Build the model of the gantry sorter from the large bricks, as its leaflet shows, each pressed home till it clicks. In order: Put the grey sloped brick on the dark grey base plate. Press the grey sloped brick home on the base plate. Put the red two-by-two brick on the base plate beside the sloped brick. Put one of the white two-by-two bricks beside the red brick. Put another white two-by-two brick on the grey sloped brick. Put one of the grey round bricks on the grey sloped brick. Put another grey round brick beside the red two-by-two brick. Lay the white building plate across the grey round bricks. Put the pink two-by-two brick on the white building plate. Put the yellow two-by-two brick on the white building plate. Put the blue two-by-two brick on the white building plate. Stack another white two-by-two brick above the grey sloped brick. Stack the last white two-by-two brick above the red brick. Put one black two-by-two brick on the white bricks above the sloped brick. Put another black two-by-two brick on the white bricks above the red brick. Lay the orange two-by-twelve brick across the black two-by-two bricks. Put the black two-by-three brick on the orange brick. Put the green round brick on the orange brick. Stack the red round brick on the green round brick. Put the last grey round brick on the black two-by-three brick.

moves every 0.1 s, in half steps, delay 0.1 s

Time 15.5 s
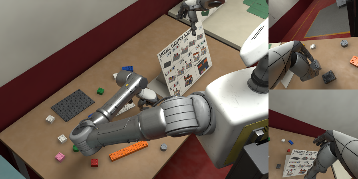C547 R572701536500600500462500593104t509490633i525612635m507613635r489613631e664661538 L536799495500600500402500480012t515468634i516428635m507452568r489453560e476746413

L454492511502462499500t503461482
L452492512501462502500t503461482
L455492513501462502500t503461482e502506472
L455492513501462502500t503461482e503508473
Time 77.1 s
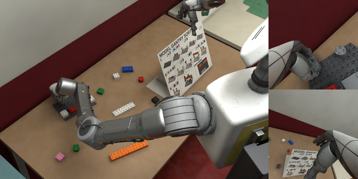C547 R572701536500600500462500593104t509490633i525612635m507613635r489613631e664661538 L428819521500600500566500425023t515470634i526432636m508431635r489453560e483750424

L503518498t504459482
L503516498t504459482
Lt504459482
Lt504459482
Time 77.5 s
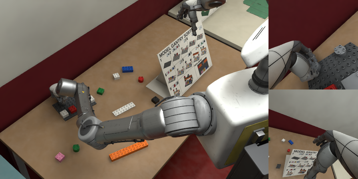C547 R572701536500600500462500593104t509490633i525612635m507613635r489613631e664661539 L428820521500600501566501425023t515470634i526432635m508431635r489453560e483750424

Lt504459482
L502514496t503468488i497517494m498515493
L502508496t501488497i499506498m499505498
L502500496t500501500i500499500m501500500
L503498498m501499500
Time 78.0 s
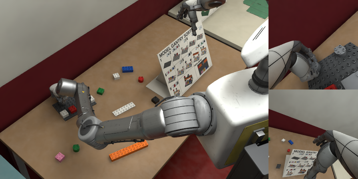C547 R572701536500600500462500593104t509490633i525612635m507613635r489613631e664661538 L428820521500600501566500425024t515471634i526431635m507431635r489453560e483750424

L503498498
L503496498t500500499i500499500m500499500
L503492498t500502500i500497500m500497500
L503486498t499505500i499492500m500493500r500501503
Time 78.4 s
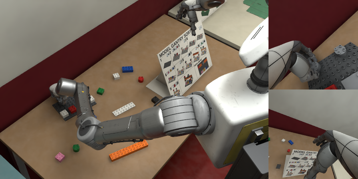C547 R571701536500600500462500593104t509490633i525612635m507613635r489613631e664661538 L428820521500600500566500425028t515474634i526429636m507429635r489453560e483750423

L503478498t499507500i499490499m500490500r500503506
L503466498t499505500i500492500r500503507e486486498
L503454498r500502507
L502446499i500499500m499499500
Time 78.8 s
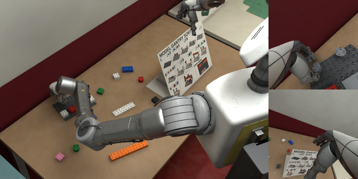C547 R572701536500600500462500593104t509490633i525612635m507613635r489613631e664661538 L428814521500600500566500425045t514480634i525419635m507419635r489456567e480748421

L503444498r500500503
L503456498t500499500
L504472499
hold
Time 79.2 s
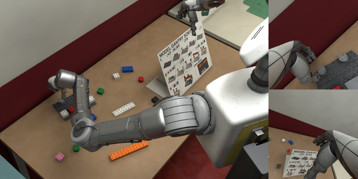C547 R572701536500600500462500593104t509490633i525612635m507613635r489613631e664661538 L428805521500600501566500425046t514480634i525419635m507419635r489457571e478746419

L502494499
hold
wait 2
Lt499503501i499496501m500505498
Lt498512502i497485502m499521486
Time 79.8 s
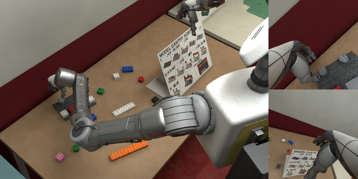C547 R572701536500600500462500593104t509490633i525612635m507613635r489613631e664661538 L428804521500600500566500425045t514480634i525418635m507419635r489457571e477746419

Lt496522501i495477501m499529469
Lt496525498i494479499m500526454
Lt497517497i494485497m501513467
Lm501503485
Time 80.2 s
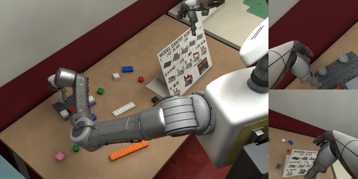C547 R572701536500600500462500593104t509490633i525612635m507613635r489613631e664661538 L428804521500600500566500425066t509505634i519392636m506452592r489457571e477746419

Lm501501494
Lm500500495
L504494499t501496501i500502501
L516476498502500499500t501492501i500506501m500499498
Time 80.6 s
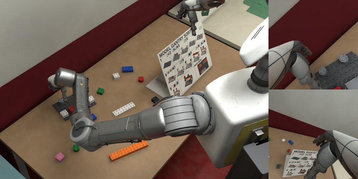C547 R572701536500600500462500593104t509490633i525612635m507613635r489613631e664661538 L428804521500600500566500425072t509509633i516389635m507454581r489457571e477746419

L532460497503500498500t502490501i500509501
L563460492504502495500t502490500i500509500
L590468492506502491500t502490499i500509500
L603478490507502490500t502490496i500510497
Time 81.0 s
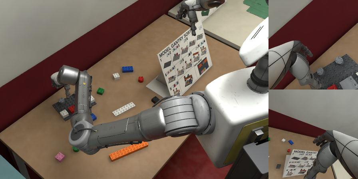C547 R571701536500600500462500593104t509490633i525612635m507613635r489613631e664661538 L438797520503600503565500424054t511497634i516400636m507453580r489457571e478748412

L609486491507504490500t502491493i500510494e519526474
L610494492507504490500t503491490i500510490e521528478
L609498491506504488500t502491492i500509491
L609500491506504488500t501497496i500504495
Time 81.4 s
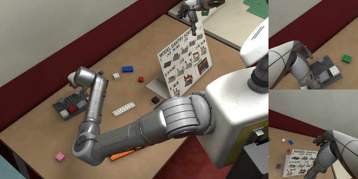C547 R572701536500600500462500593104t509490633i525612635m507613635r489613631e664661538 L458794519509599509564501423036t513485627i517413629m507453580r489457571e481753407

L609504491507504490500t500499498i500503498
L609508491507504490500
L607512492506502488500t500499500
L606520493506502488500t500498500i500501500
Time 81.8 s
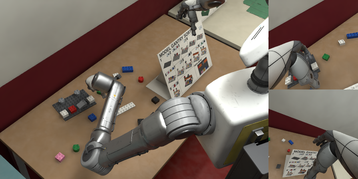C547 R572701536500600500462500593104t509490633i525612635m507613635r489613631e664661538 L484796517518597515562501422029t514481622i517419623m507453580r489457571e492763402

L603528493507504490500t500497501i501505499m500500499
L593544492509504491500t500499500i500501500m500501500e553532484
L581558493507502493500t500499500i500502500m500501500
L557566494503502493500i499498501m500500501
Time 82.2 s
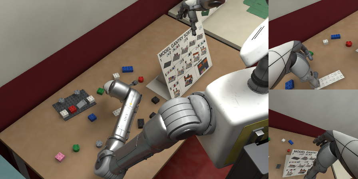C547 R572701536500600500462500593104t509490633i525612635m507613635r489613631e664661538 L506804516525595519561500420025t515479622i517422623m507453580r489457571e504771398

L531562495502502496500i500498500
L513548498
L505530497
L502512496
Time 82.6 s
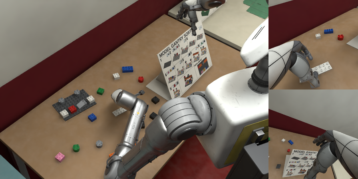C547 R572701536500600500462500593104t509490633i525612635m507613635r489613631e664661539 L512816516527594520560500420026t515479622i517420623m507453581r489457571e510774396

hold
hold
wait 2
L500498500
hold
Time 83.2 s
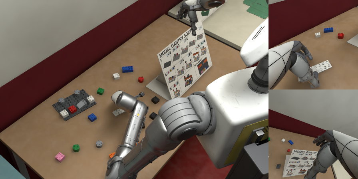C547 R572701536500600500462500593104t509490633i525612635m507613635r489613631e664661539 L512817515527594520560500420026t515479622i517420623m507453581r489457571e510774396

L499498498
hold
hold
L502498499
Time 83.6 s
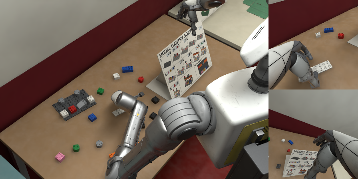C547 R572701536500600500462500593104t509490633i525612635m507613635r489613631e664661539 L511817516527594520560500420026t515479622i517420623m507453581r489457571e510774396

L502508499
L502526499
L503534498
L502530499
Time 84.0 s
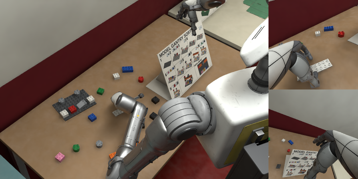C547 R572701536500600500462500593104t509490633i525612635m507613635r489613631e664661539 L512822516527594520560500420026t515479622i517420623m507453581r489457571e511774396

L502520499
L500514497
L500510497
L502504499
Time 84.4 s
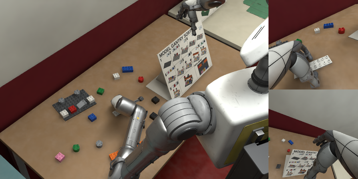C547 R572701536500600500462500593104t509490633i525612635m507613635r489613631e664661539 L512825516527594520560500420026t515479622i517420623m507453581r489457571e513775396

L502502499
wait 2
Lt500497500i500503500
Lt501495500i501504500
Li501504500
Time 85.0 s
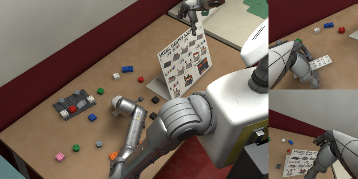C547 R572701536500600500462500593104t509490633i525612635m507613635r489613631e664661539 L512826516527594520560500420023t515476622i517422623m507453581r489457571e513775396

Lt500496501i500504501
Lt501496501i500504501
Li500504500
Lt501496500i501505500
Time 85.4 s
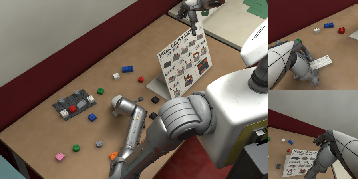C547 R572701536500600500462500593104t509490633i525612635m507613635r489613631e664661539 L511826516527594520560500420016t516472622i518427624m507453581r489457571e513775396

Lt500499500i500501500
Lt500497499i500502499m500500499
Lt500495499i500504498m500500497r500500497
Lm500500496
Lr500500497
Lt500496499m500500497r500500497
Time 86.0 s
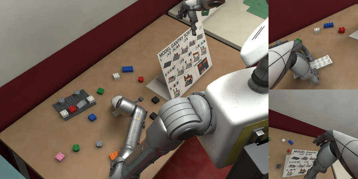C547 R572701536500600500462500593104t509490633i525612635m507613635r489613631e664661539 L512826516527594520560500420014t516470622i518428623m507453577r489457568e513775396

Lt500496499i501504499m500500497r500500497
hold
L502496499t500496499m500500497r500499498
L502488499
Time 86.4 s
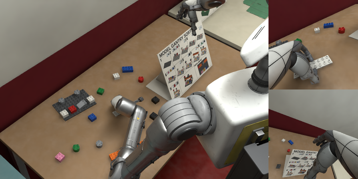C547 R572701536500600500462500593104t509490633i525612635m507613635r489613631e664661539 L512826516527594520560500420013t516470622i518428623m507453574r489456565e513775396

L502482499t500496499m500499497r500499498
L502476499t500498500i500502500m500499499
L499466498m500500501r500499500e483492504
L494452499r500500502e475490506
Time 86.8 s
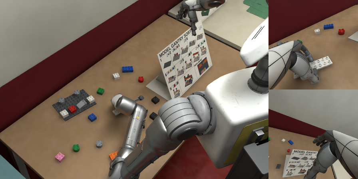C547 R572701536500600500462500593104t509490633i525612635m507613635r489613631e664661538 L512823516527594520560500420013t516470622i518429623m507452571r489455563e512775396

L477442502t500497499e465484510
L451434508500498500500e450476516
L426438514
L408456516500498500500
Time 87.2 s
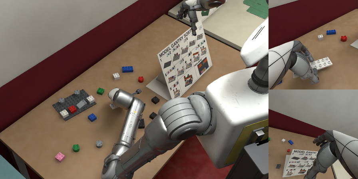C547 R572701536500600500462500593104t509490633i525612635m507613635r489613631e664661538 L504809517527594521561501421013t516470622i518429624m507453572r489455565e501769398

L400472518
L398480516500498500500
L398486516501496502500
L397490517t500497500i500503499m500500501
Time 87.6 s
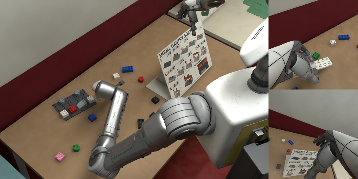C547 R572701536500600500462500593104t509490633i525612635m507613635r489613631e664661538 L482804521527594521562500421013t516470622i518429624m507453572r489455565e490762402

L397494517t500496500i500504499
L397498517501496502500t500496499m500500499r500500499
L398504516t500495498i501505498m500499497r500499498
L398508516t500494498i501506498m500500497r500499497
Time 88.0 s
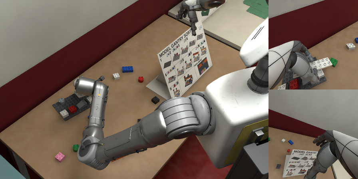C547 R572701536500600500462500593104t509490633i525612635m507613635r489613631e664661538 L462803525526594522563500422013t516470622i518429624m507453573r489455565e484756407

L410514515501496502500t500494499m500499497
L429524511t500494499r500499498
L456528507t500494499
L480524502
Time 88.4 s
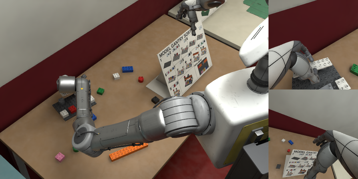C547 R571701536500600500462500593104t509490633i525612635m507613635r489613631e664661538 L442807528526594523564501423013t516469622i518429624m507451569r489454562e479749416

L496516498500498503500
L503506498t500495498i501505498m500500499
Lt500497499i500503499m500501501r500501501
Lm500501503r500501502
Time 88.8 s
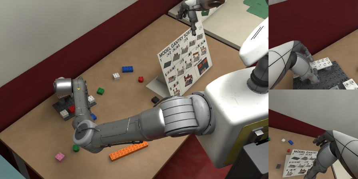C547 R572701536500600500462500593104t509490633i525612635m507613635r489613631e664661538 L439811529525594523565501424013t516469623i518429624m507451568r489453561e480749419

Lm500501504r500501503
hold
hold
L504496499
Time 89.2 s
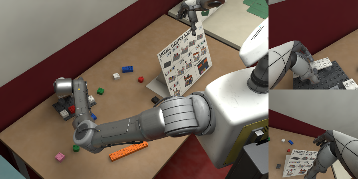C547 R572701536500600500462500593104t509490633i525612635m507613635r489613631e664661538 L439811529525594523565501424013t516469622i518429624m507453572r489455564e480749419

hold
Lm500500501r500501501
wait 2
L503510498
L503522498501500502500
L504520499
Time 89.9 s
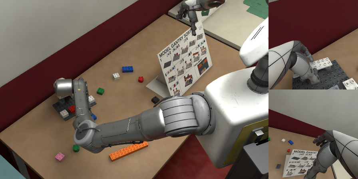C547 R572701536500600500462500593104t509490633i525612635m507613635r489613631e664661538 L439814529525594523565502424013t516469622i518429624m507453573r489456565e481750419

L504514499
L503510500
L502506499
L502502496
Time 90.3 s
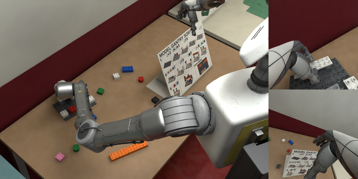C547 R572701536500600500462500593104t509490633i525612635m507613635r489613631e664661538 L439817529524594523565502424013t516470622i518429624m507453573r489456565e482751421

L504500495
hold
L506498498
L506498501
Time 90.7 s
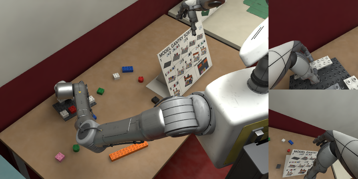C547 R572701536500600500462500593104t509490633i525612635m507613635r489613631e664661538 L439817529524594523565502424013t516469622i518429624m507453573r489456565e482751420

L503498505
L500498503
L499498498
L503498493
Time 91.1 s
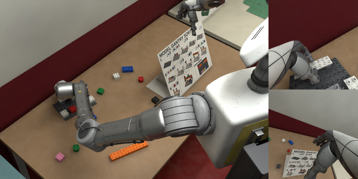C547 R572701536500600500462500593104t509490633i525612635m507613635r489613631e664661538 L439817529524594523565502424013t516470622i518429624m507453573r489456565e482751421

L507498493
L503498498
L500498503
Lt500496499i501504499m500500499
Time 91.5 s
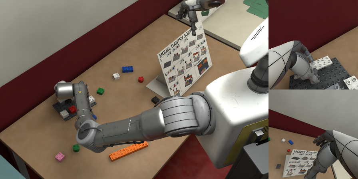C547 R572701536500600500462500593104t509490633i525612635m507613635r489613631e664661538 L439817529524594523565502424013t516470622i518429624m507453573r489456565e482751421

L504500499t500497499i501503499
L505502497t499497499
L505502497t499497499i500503499m500500501
Lt499497499i500504499
Lt499496499i500505499m500500499r500499499
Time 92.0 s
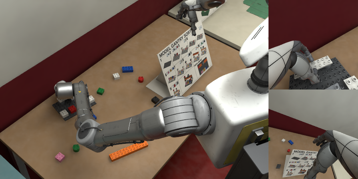C547 R572701536500600500462500593104t509490633i525612635m507613635r489613631e664661538 L439818529524594523565502424013t516469622i518428624m507453573r489455565e482751421

Lt500496499r500499498
Lt500495498i501506498m500500497r500499498
Lt500496499i501505499
L503498498t500499500i500502500m500500501r500500501
L503492498t500501500i500499500
L503488498e492490503
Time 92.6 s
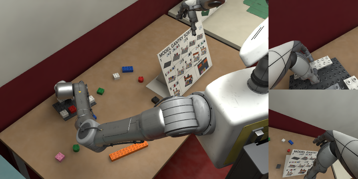C547 R572701536500600500462500593104t509490633i525612635m507613635r489613631e664661538 L439817529524594523565502424013t516470622i518429624m507453572r489455564e482751421

L503484498t500501500i500498500
L503484498t499504500i499496500m500500504r500501503
L504486499t499506500i499494500m500500506r500502505
L503488500m500500506r500501505
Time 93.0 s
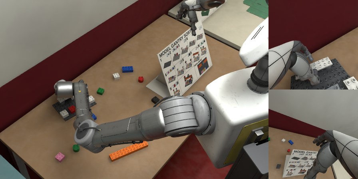C547 R572701536500600500462500593104t509490633i525612635m507613635r489613631e664661538 L439815529524594523565502424017t516472622i517425624m507453575r489455566e481750420

Lr500501504
Lm500500502
Lt500501500
L503496498t500498500i500502500m500500501
Lt501495500i501505500
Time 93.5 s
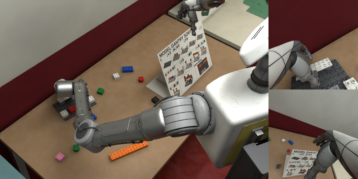C547 R572701536500600500462500593104t509490633i525612635m507613635r489613631e664661538 L439814529524594523565502424023t515476622i517422624m507453580r489457571e481749419

L502496496t501491500i501508500
L500498497t501490500i501510500
L500498497t502489500i501511500
L500496497t500497500i500504499
